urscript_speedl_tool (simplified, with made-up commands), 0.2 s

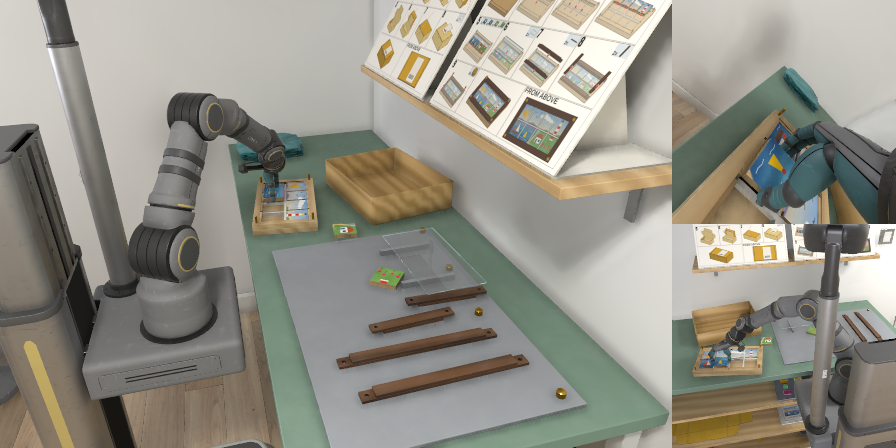R -198 589 1370, 0 100 9, -7 -9 99, 53, tips 12 6 105, 18 71 105, 3 72 105. Base. Camera 631, -1 45 89, 100 3 0

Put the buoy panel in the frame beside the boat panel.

speedl(in_tool([0.001, -0.007, 0.004, 0.00, 0.00, 0.00]), a=5)
rq_move(134)
set_thumb([0.001, -0.011, 0.002])
set_index([0.001, 0.006, 0.002])
set_middle([0.000, 0.000, 0.000])
set_base([0.000, 0.000, 0.00])
